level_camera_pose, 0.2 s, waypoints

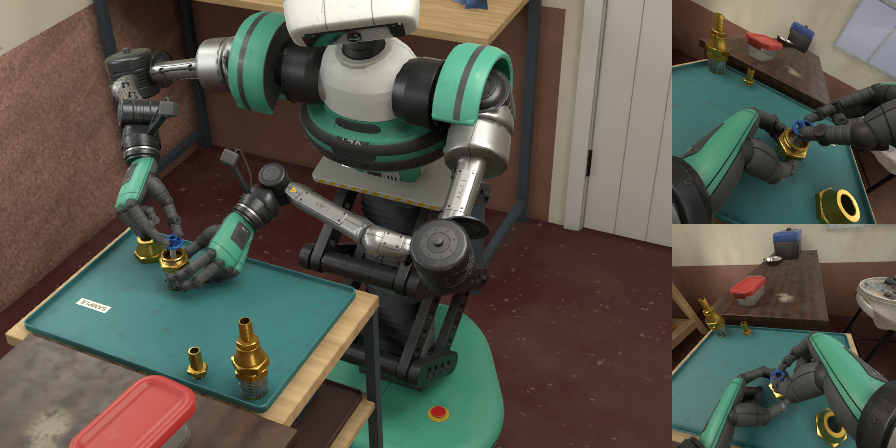R -327 916 1309, 52 78 -36, -58 0 -82, 6, tips 15 30 125, 16 60 126, 6 44 68, -10 41 61, -21 40 55. L -319 985 1306, -86 50 -7, -9 -1 100, 33, tips 16 -23 124, 23 -71 125, 6 -71 125, -10 -43 56, -22 -42 51. Base. Camera 1019, -3 57 82, 100 6 0
R418729577552578464442500418006t500500500i500500500m500500500r500500500l500500500 L420746577414550493491499600033t500500500i500500500m500500500r500500500l500500500 B500500500

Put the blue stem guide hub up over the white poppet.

R418730577552578464442500418000t500506499i501493499 L420746577414550493491500600018t500483496i499508498m499507498r499500499
